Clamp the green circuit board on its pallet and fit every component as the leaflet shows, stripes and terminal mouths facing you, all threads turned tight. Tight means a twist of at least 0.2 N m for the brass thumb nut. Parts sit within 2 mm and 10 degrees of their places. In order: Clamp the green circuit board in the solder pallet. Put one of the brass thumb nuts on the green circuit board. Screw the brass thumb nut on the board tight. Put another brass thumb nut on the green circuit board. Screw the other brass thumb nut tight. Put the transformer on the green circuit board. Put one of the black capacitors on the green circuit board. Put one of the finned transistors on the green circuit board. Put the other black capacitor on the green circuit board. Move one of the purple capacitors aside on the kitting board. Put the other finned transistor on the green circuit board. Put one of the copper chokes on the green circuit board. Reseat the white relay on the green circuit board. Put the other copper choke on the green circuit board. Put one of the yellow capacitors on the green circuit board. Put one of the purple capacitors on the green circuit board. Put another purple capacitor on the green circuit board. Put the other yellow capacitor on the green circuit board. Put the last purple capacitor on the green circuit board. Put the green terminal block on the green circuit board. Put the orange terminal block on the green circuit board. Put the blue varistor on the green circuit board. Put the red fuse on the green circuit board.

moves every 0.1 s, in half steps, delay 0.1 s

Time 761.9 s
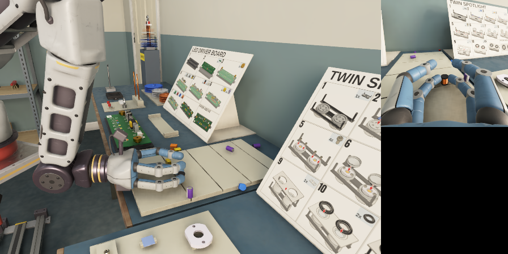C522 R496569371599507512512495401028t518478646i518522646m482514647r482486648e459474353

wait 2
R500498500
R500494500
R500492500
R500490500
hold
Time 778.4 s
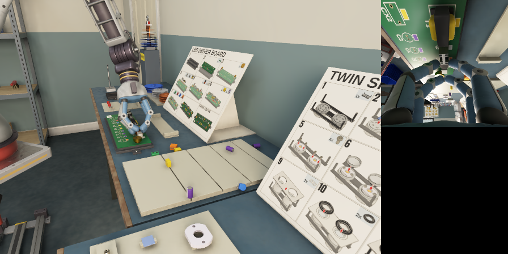C522 R462570432520587454592500540020t518482646i518518646m482510644r482489644e416432430

Rt500499500m500508502r500492502
R500498500m500506502r500495502
R500492500r500497501
R500484500r500498501
R500474500
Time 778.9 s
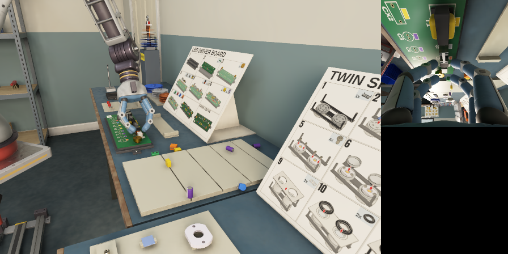C522 R462569432520587454592500540024t518480646i518520646m482519646r482481646e416432430

R500472500
R500482500r500499500
hold
hold
R513494480r500501500
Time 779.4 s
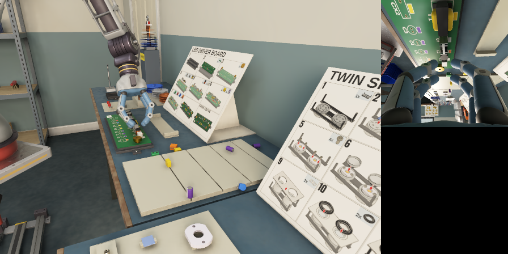C522 R462564432520587454592500540024t518480646i518520646m482519646r482480647e413429427

R527488455502500501500t500503500i500496500m500497500r500503500
R541488426506500500500t500503499i500494498m500495498r500506498
R551490409509500502500t500500501i500499500m500499500r500501500
R560494396509500502500t501500500i500499500m500500501r500501500
R563498393511500503500t500505499i500493498m500493498r500508498
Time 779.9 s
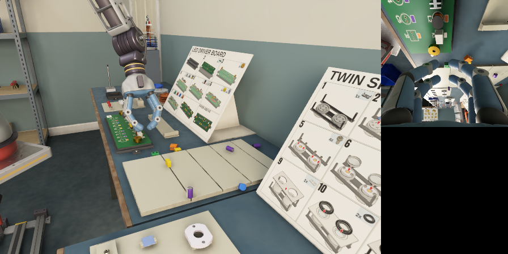C522 R473562413518589459592499540019t518482646i518517646m482517646r482483646e416427414

R560502398511500503500t500501500i500500501m500500501r500500501
R554502406509500502500t500503499i500497499m500496499r500504499
R546508420506500500500t500498501i500503501m500503501r500496501
R538510435504500499500t500499501i500502501
R528512453502500499500
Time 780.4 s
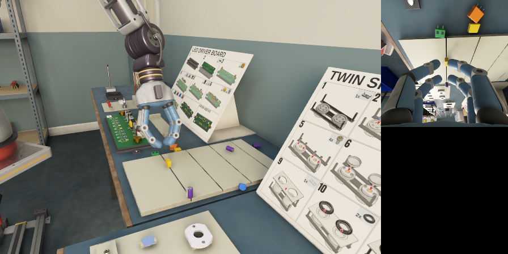C522 R487564391516593467592498540015t518484646i518515646m482515646r482485646e423428400

R519512465
R512508482500500500500
R505502495
hold
hold
hold
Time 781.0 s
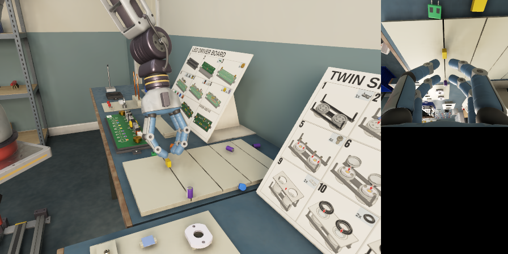C522 R490565386516593467592498540016t518484647i518516647m482516646r482484646e426429398

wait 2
R500510500
R502520501499498502500
R502526501
R500524500
R498520501
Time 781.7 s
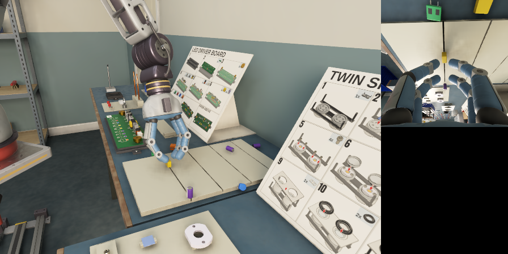C522 R490570386516593467591499540016t518484647i518516647m482516646r482484646e430432399

R500514500
hold
R500504500
hold
R500502500
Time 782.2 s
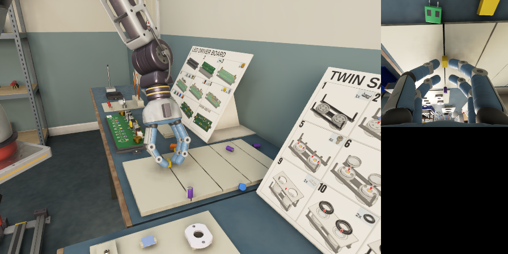C522 R490572386516593467591499540016t518484647i518516647m482516646r482484646e431433399

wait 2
Rt500504500i500496500m500497500r500503500
Rt500506500i500495500m500496500r500504500
Ri500495500m500496500r500504500
Rt500506500i500495500m500496500r500504500
Rt500501499i500499499m500496500r500504500
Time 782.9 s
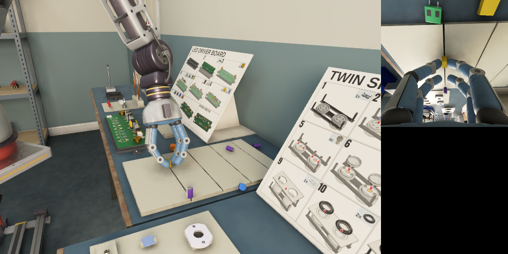C522 R490572386516593467591499540007t518489647i518512647m482512646r482488646e431433399

Rt500500499m500496500r500504500
Ri500499499m500496500r500504500
Rm500496500r500504500
Rm500496500r500505500
Rt500504499i500494498m500496498r500504498
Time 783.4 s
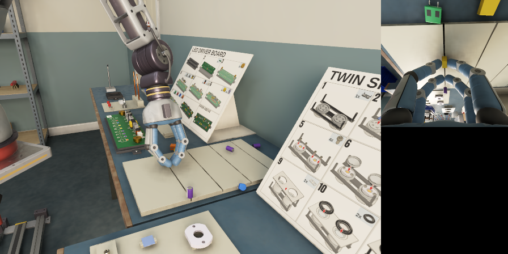C522 R490572386516593467591499540008t518488647i518513647m482507647r482493647e431433399

Rt500509496i500486494m500488494r500511494
Rt500514493i500479490m500481489r500518489
R498486501t500514493r500519490
R497464503i500480490m500481490
R485450521
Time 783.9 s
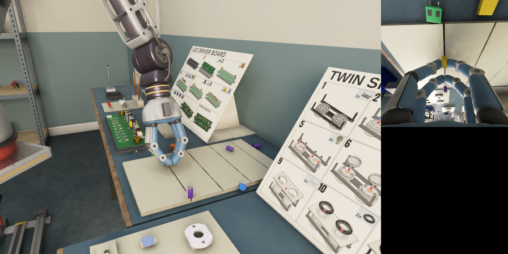C522 R490570386516593467591499540004t518490646i518511646m482505645r482495645e431432399

R464454550
R443468577m500482490
R430486591
R426498598
R425502600
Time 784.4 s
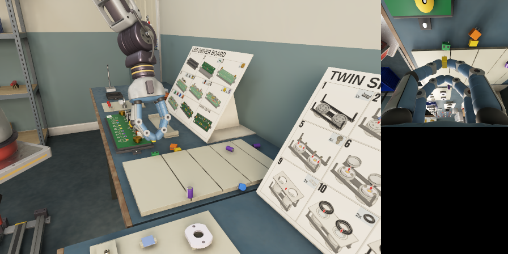C522 R475562406516593466591499541004t518490646i518511646m482505645r482495645e415425407

R425502600501500502500
R425502600
R425502600
R423500601
R427500596
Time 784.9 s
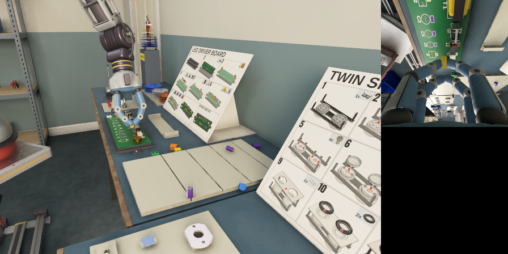C522 R454562432516593466591499541004t518490646i518511646m482505645r482495645e406424420

R433502588501502502500
R443506577
R452512566
R466520547
R480528526
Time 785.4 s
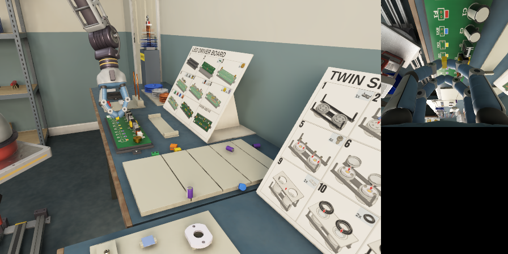C522 R440564450515593465592500540004t518490646i518511646m482505645r482495645e401426430

R493526510
R499514502500500500500
hold
hold
hold
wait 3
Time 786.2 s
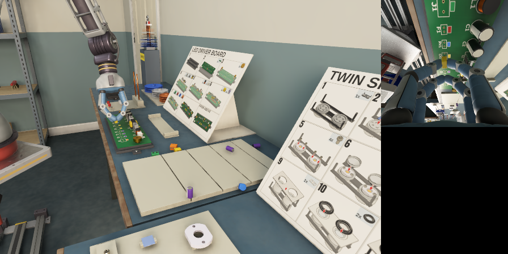C522 R439567451515593465592500540004t518490646i518511646m482505645r482495645e402428433

R500502500
R502506499
R502508501
R502506501
R500504500
R500504500
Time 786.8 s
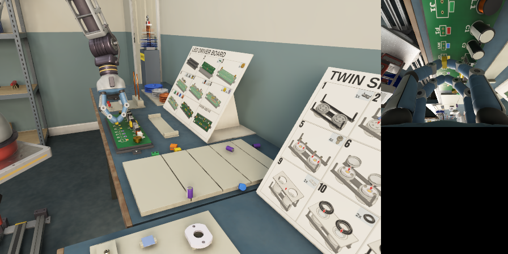C522 R439569451515593465592500540004t518490646i518511646m482505645r482495645e403429434

R500506500
R500506500
R499506498
R500500500
hold
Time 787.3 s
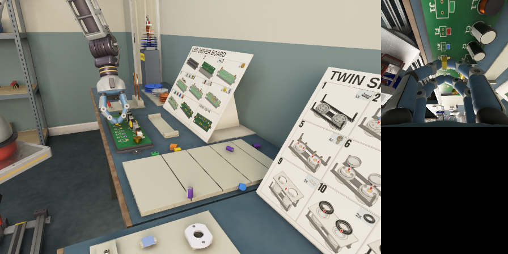C522 R439569451515593466592500540004t518490646i518510646m482505645r482495645e403429435

hold
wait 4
R499498498
R499496498
R501498498
hold
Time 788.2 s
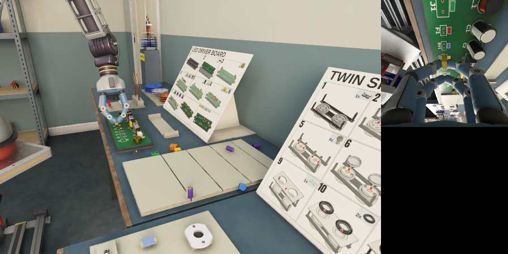C522 R439569451515593465592500540004t518490646i518510646m482505645r482495645e403429434

R502502499
R500504500
hold
R498502499
hold
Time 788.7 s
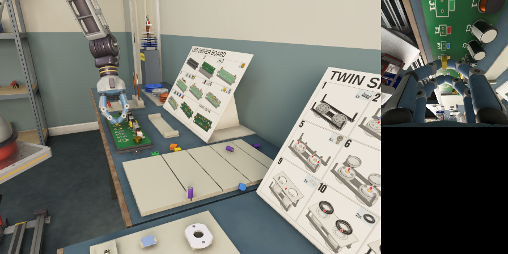C522 R439570451515593465592500540004t518490646i518510646m482505645r482495645e403429435

R498500499
hold
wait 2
R500502500
R500504500
R502506499
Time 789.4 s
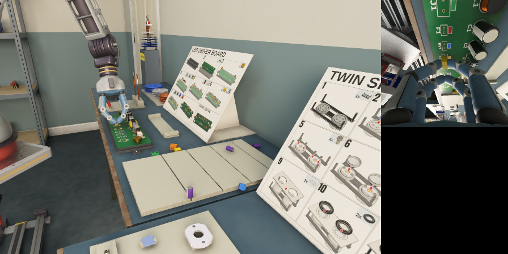C522 R439570451515593466592500540004t518490646i518510646m482505645r482495645e403429435

R500506500
R500506500
hold
hold
R500500500
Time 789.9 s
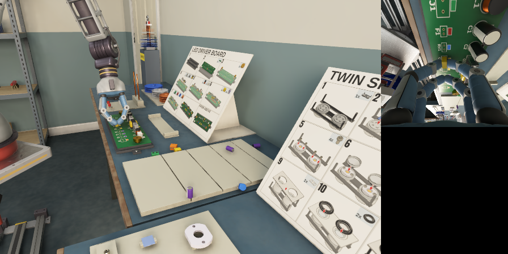C522 R439571451515593466592500540004t518490646i518511646m482505645r482495645e404429435

hold
hold
hold
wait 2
Rt500508497i500489495m500490495r500510495
Rt500501500i500499500m500499500r500501500
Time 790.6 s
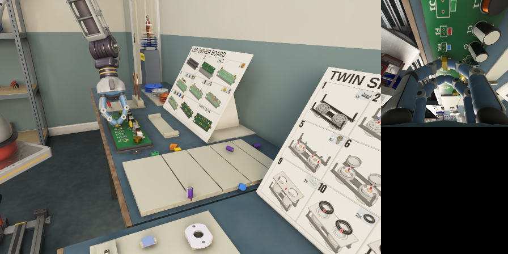C522 R439571451515593465592500540004t518490646i518511646m482505645r482495645e404429435

Rt500499500i500501500m500501500r500499500
hold
Rt500499499m500500499r500500499
Rt500499500i500501500m500501500r500499500
Rt500496500i500504500m500504500r500496500
Rt500496500
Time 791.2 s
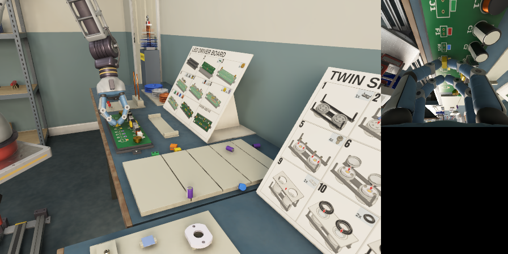C522 R439571451515593465592500540011t518487646i518514646m482508646r482492646e404429435

Rm500504500r500495500
Rt500499500i500501500m500505500r500495500
R500496500t500500501m500505501r500495501
R499490498t500500501
R499482498
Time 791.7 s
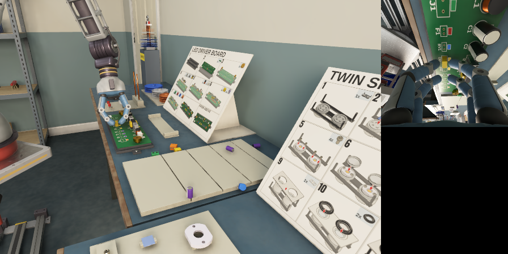C522 R439570451515593465592500540016t518484647i518516646m482515646r482485646e403429435

R500474500
R500472500i500500501m500501500r500499500
Rt500499500
hold
hold
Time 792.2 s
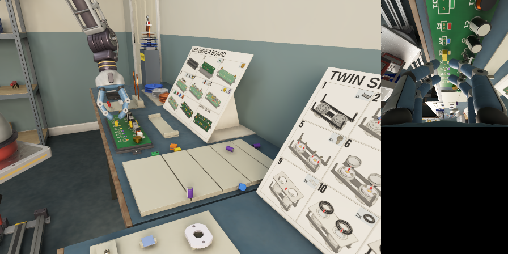C522 R439565451515593466592500540017t518484647i518517647m482516647r482484646e401427431

R513498480502516499500t500497500i500503500m500503500r500497500
R525496457501532498500t500497500m500504500r500496500
R536496436503550497500r500497500
R540498428505562495500
R543498423507572494500
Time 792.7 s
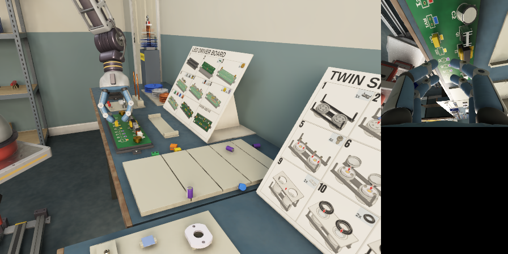C522 R446565439505593464600497507023t518480647i518519647m482520647r482480647e407426425

R541498426506576492500
R538498429504576493500
R535500434502576493500
R536500438502576493500
R537500440502576493500
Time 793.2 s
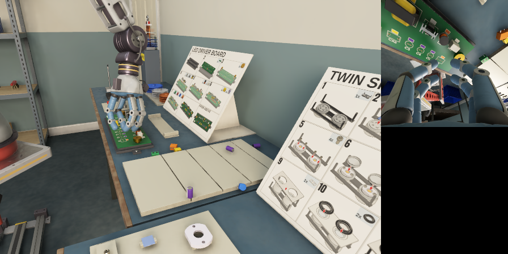C522 R456564421488595471580492441023t518480647i518519647m482520647r482480647e416427414

R537500442502576493500
R538502443502578493500
R538500443502578493500
R539500445502576493500
R540500445500576494500
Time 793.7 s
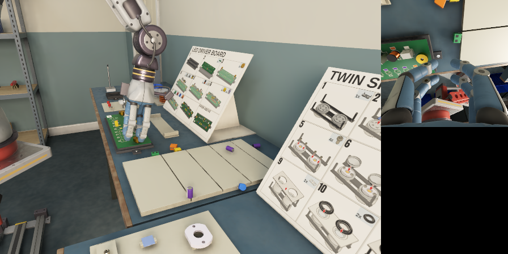C522 R465564408478596485527491404023t518480647i518519647m482520647r482480647e423428405

R542502444501576496500
R544500442501576496500
R546500441501576496500
R549500438503578497500
R552500435503578497500
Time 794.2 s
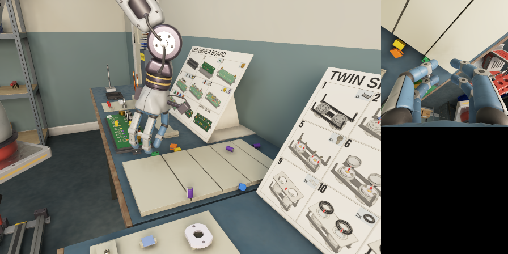C522 R478565392477597504451493413023t518480647i518519647m482520647r482480647e430432389

R554500428503576497500
R556500426503574497500
R557500423505570496500
R557498423505564496500
R551500429503554497500
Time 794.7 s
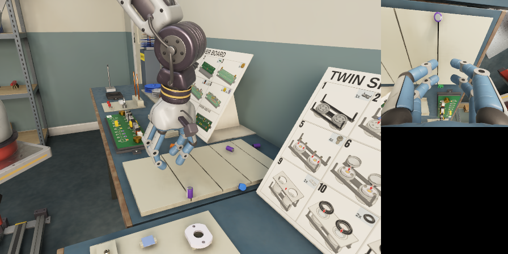C522 R493565373488597520408497461023t518480647i518519647m482520647r482480647e435437375

R543500440503542497500
R534500453503530497500
R525500464501520498500
R513500482499510498500
R504500493
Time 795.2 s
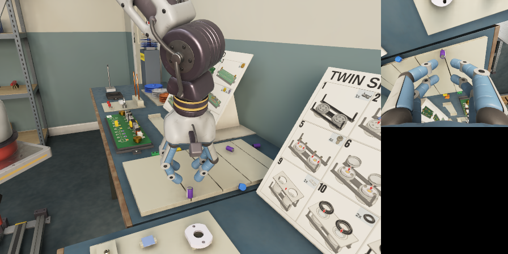C522 R502565362495597525401499486023t518480647i518519647m482520647r482480647e438440368

hold
hold
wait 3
R503508503
R504518505
R502526506
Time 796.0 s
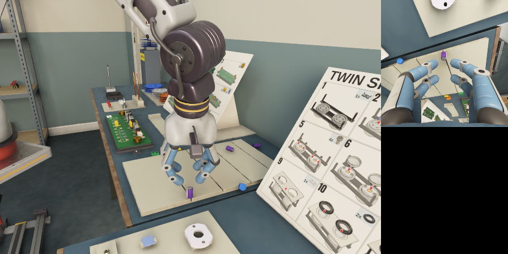C522 R502566362496597524401499486023t518480647i518519647m482520647r482480647e439441368

R501524502
R500520500
R500512500
R500508500
R500506500
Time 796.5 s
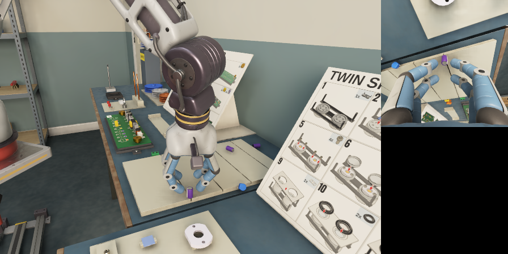C522 R502571363496597524401499486023t518480647i518519647m482520647r482480647e441443368

hold
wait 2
Rt500504500i500496500m500497500r500503500
Rt500505500i500494500m500495500r500505500
Rt500505500i500494500m500495500
Rt500505500i500494500m500495500r500505500
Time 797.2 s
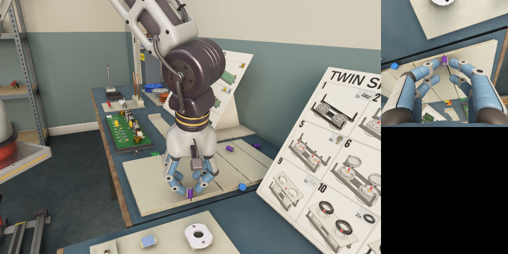C522 R502571363496597524401499486014t518485647i518515647m482516647r482484647e441443367

Rt500505500i500494500m500495500r500505500
Rt500503500i500498499m500495500r500505500
Rt500500499i500499499m500495500r500505500
Rm500495500r500505500
Rm500495500r500505500
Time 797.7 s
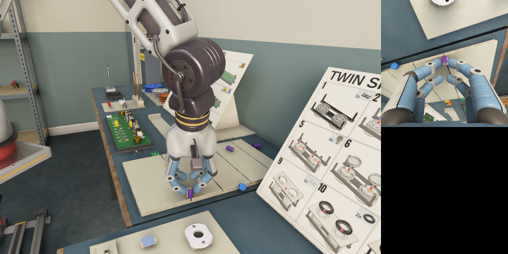C522 R502571363496597524401499486011t518486647i518513647m482509647r482491647e441443367

Rm500495500r500505500
Rt500506498i500491497m500493497r500507497
Rt500512495i500483492m500486492r500514492
Rt500515493i500477489m500481488r500519488
hold
R501486502t500514494
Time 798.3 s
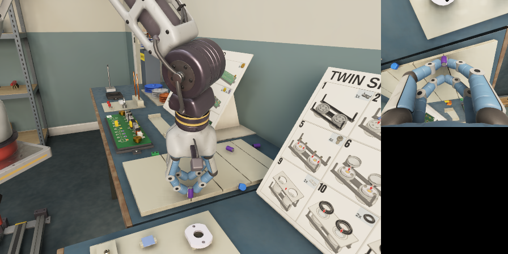C522 R502571363496597524401499486007t518488646i518511646m482505645r482495645e441443367

R497462505
R484448523499498498500
R460454557500496500500
R441472585500492500500
R431488601500492500500
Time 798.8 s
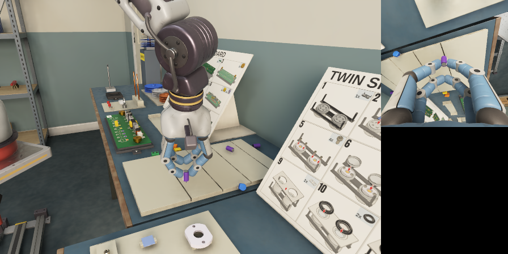C522 R498563368496597524401500485007t518488646i518511646m482505645r482495645e435437372

R426498606500490500500
R425500609501490502500
R424500607502488501500
R425500609502488499500
R427500608502488499500
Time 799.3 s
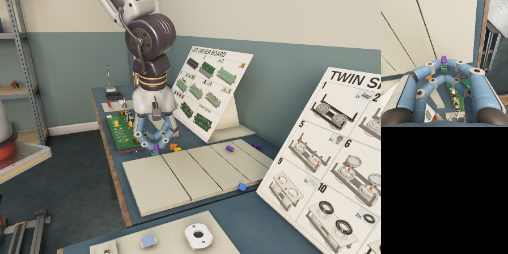C522 R477561398494597523403500475007t518488646i518511646m482505645r482495645e420426388

R427500608500488500500
R426500606500490500500
R424500607502490501500
R428500604502490501500
R432500598502492501500
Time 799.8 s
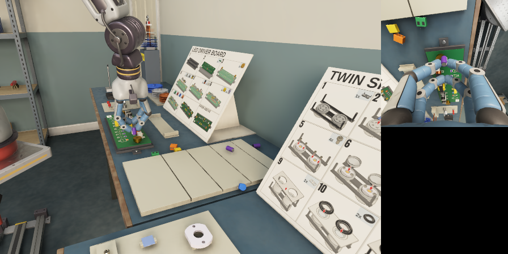C522 R456561427492597522406500465007t518488646i518511646m482505645r482495645e409421401

R441504585502494501500
R452508572502494499500
R465518552
R482528530
R493526512
